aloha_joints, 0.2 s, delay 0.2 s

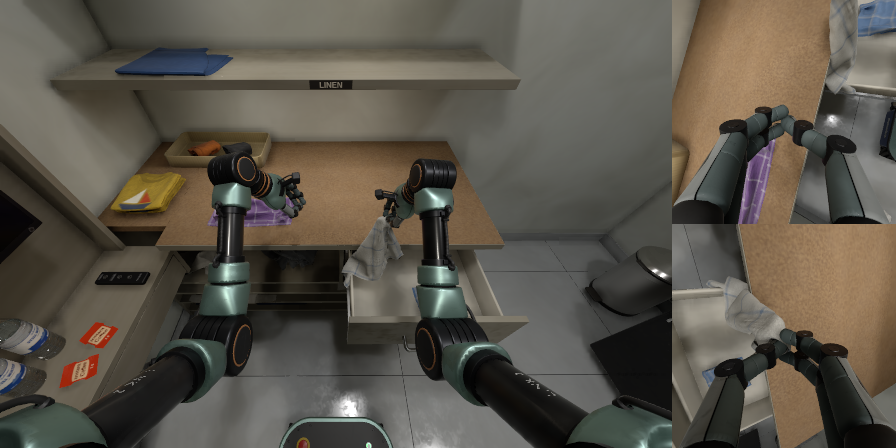R joints 32 -7 92 2 -99 5, 641 -157 937, 40 16 -90, 91 -7 40, 0, tips 0 -6 144, 12 3 147, -12 0 145. L joints 33 -6 93 19 -96 16, 647 104 976, 44 -42 -79, -90 -21 -39, 0, tips 0 5 143, 12 -3 146, -12 -6 146. Torso joints 705. Base. Head 0 48. Camera 133 0 1465, 67 0 -74, 0 -100 0
[0.572, -0.105, 1.624, 0.334, -1.679, 0.276, 0.00, 0.000, 0.005, 0.143, 0.012, -0.003, 0.146, -0.012, -0.006, 0.146, 0.555, -0.128, 1.600, 0.033, -1.728, 0.091, 0.00, 0.000, -0.006, 0.144, 0.012, 0.003, 0.147, -0.012, 0.000, 0.145, 0.705, 0.000, 0.000, 0.000, -0.001, 0.837]

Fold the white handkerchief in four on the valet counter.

[0.580, -0.103, 1.604, 0.335, -1.671, 0.274, 0.00, 0.000, -0.002, 0.139, 0.012, 0.002, 0.143, -0.012, 0.000, 0.143, 0.563, -0.126, 1.580, 0.035, -1.720, 0.092, 0.00, 0.000, 0.016, 0.131, 0.012, -0.017, 0.135, -0.012, -0.014, 0.136, 0.705, 0.045, -0.007, 0.004, -0.001, 0.838]
